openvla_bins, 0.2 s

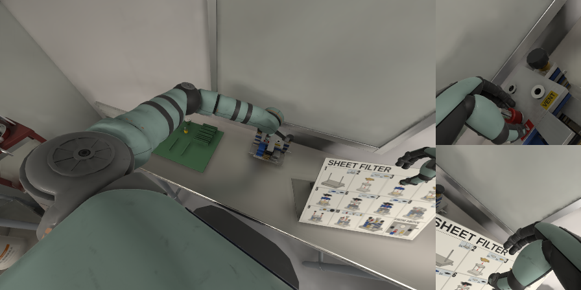R 469 69 365, 1 59 80, 53 -68 50, 43, tips 12 12 104, 18 67 105, 3 67 106. L 241 -41 687, 0 59 81, -52 69 -50, 29, tips 12 -17 104, 18 -59 106, 4 -59 105. Base. Head 33 54. Camera 673, 0 -59 -81

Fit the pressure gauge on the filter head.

128 128 128 128 128 128 135 128 128 128 128 128 128 128 128 128 128 128 128 128 128 128 100 128 128 128 128 128 128 128 128 128 128 128 128 128 128
